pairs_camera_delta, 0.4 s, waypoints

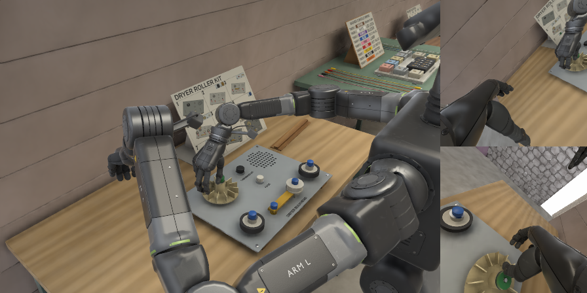R -26 117 1099, 0 85 52, -59 43 -69, 42, tips 19 21 124, 24 78 125, 6 78 125, -10 40 66, -21 39 59. L -164 85 760, 1 85 53, 58 42 -70, 96, tips 15 12 123, 21 -106 124, 4 -106 125, -13 -107 122, -28 -104 102. Base. Camera 774, -1 -85 -52

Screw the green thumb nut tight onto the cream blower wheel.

R: position x=-2 y=-8 z=+15 rotation rx=+0.0 ry=-2.7 rz=-1.7 grip=+6 thumb thumb_x=-10 thumb_y=-7 thumb_z=+1 index index_x=+0 index_y=+0 index_z=+0 middle middle_x=+0 middle_y=+0 middle_z=+0 ring ring_x=+0 ring_y=+0 ring_z=-1 little little_x=+1 little_y=+0 little_z=+0 | L: position x=+0 y=-1 z=+2 rotation rx=-0.1 ry=+0.0 rz=+0.0 | base forward=+0 left=+0 turn_left=+0.0
